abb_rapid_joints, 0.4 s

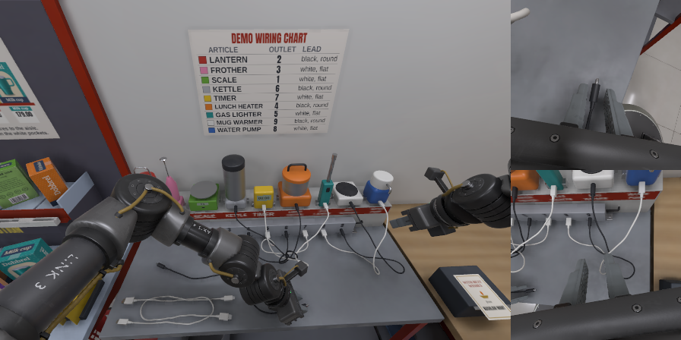R joints 118 73 -120 126 -58 -14 -54, 498 -408 247, 50 12 -86, 23 -97 0, 23. L joints 82 -5 -126 98 -21 -23 -78, 402 -146 32, 11 -56 -82, -98 -20 1, 23. Torso joints 842. Base. Head -3 36. Camera 138 -6 694, 81 -4 -59, -5 -100 0
T_ROB_R: MoveAbsJ [118.4,72.8,-119.6,126.0,-58.5,-13.6,-54.1], vmax, fine, tool0;
T_ROB_R: g_MoveTo 22.9;
T_ROB_L: MoveAbsJ [81.8,-4.9,-125.5,98.0,-21.2,-23.4,-77.8], vmax, fine, tool0;
T_ROB_L: g_MoveTo 22.6;
Set_torso [842.5];
Set_base [0.0,0.0,0.0];
Set_head [-3.0,36.0];

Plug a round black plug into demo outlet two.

T_ROB_R: MoveAbsJ [118.3,72.7,-119.6,125.9,-58.4,-13.6,-54.4], vmax, fine, tool0;
T_ROB_L: MoveAbsJ [79.9,-5.3,-126.4,95.9,-20.0,-23.4,-79.4], vmax, fine, tool0;
